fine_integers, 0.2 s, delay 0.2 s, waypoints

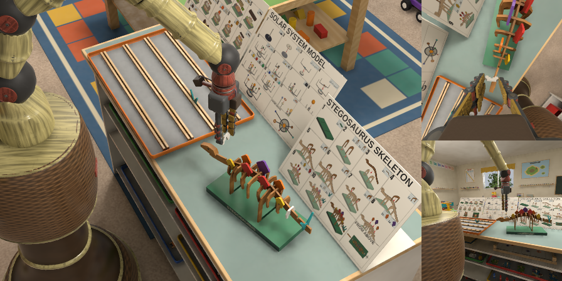R 593 -36 198, 0 0 -100, -57 -82 -1, 35. Camera 462 -1217 1466, 5 67 -74, 100 -9 -1
59322,-3621,19789,-29953,9338,-62,3471

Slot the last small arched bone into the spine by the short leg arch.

59606,-6497,18733,-29185,11643,-58,2391
